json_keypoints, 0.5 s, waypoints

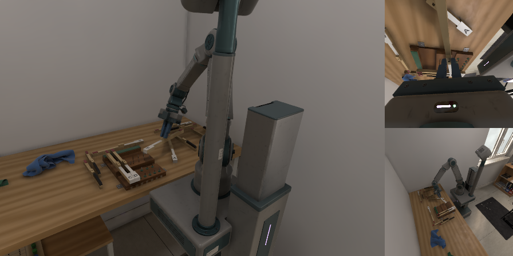R 417 -5 129, -10 42 -90, -97 -25 -1, 11. Base. Camera -475 560 649, 70 -58 -41, -62 -78 5
{"arm": {"points": [429.1, -54.8, 237.7, 431.8, -0.6, 129.6, 401.9, -8.5, 129.3]}, "base": [0.0, 0.0, 0.000]}

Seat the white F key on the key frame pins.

{"arm": {"points": [449.0, 26.4, 237.6, 417.4, 68.8, 129.3, 404.1, 53.9, 129.2]}}
